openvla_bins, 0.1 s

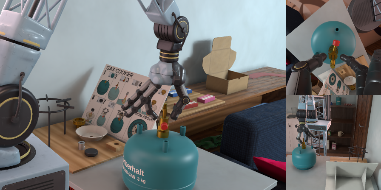R 69 60 1323, -6 95 30, -98 -1 -18, 42, tips 0 -34 176, 30 122 159, 0 31 178, -30 124 157. Camera 1454, 7 -95 -30

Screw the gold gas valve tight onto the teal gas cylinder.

128 131 129 129 114 124 71 128 128 128 128 128 128 128 128 128 128 128 128
